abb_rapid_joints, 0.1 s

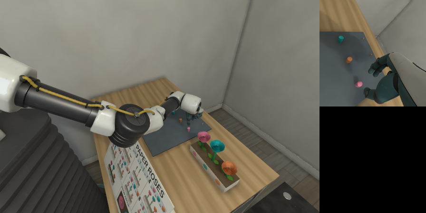R joints 2 55 61 63 -40 -7, 371 -673 96, -2 3 -100, 94 -34 -3, 34, tips 15 23 125, 24 71 126, 6 71 126, -10 40 66, -21 39 59. Torso joints 449. Base. Camera -237 -586 697, 77 10 -63, 9 -99 -5
MoveAbsJ [1.6,55.3,60.9,63.0,-40.1,-6.6], vmax, fine, tool0;
g_MoveTo 33.7;
Set_thumb [15.0,22.6,124.6];
Set_index [23.6,71.4,125.9];
Set_middle [6.4,71.2,125.5];
Set_ring [-9.7,39.9,66.2];
Set_little [-21.2,39.3,59.2];
Set_torso [449.1];
Set_base [0.0,0.0,0.0];

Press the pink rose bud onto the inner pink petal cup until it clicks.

MoveAbsJ [2.6,54.1,58.6,67.2,-38.4,-16.4], vmax, fine, tool0;
g_MoveTo 34.1;
Set_thumb [14.9,22.3,124.6];
Set_middle [6.4,71.5,125.5];
Set_ring [-9.8,39.9,66.3];
Set_little [-21.0,39.3,59.3];
Set_base [0.1,0.1,0.0];
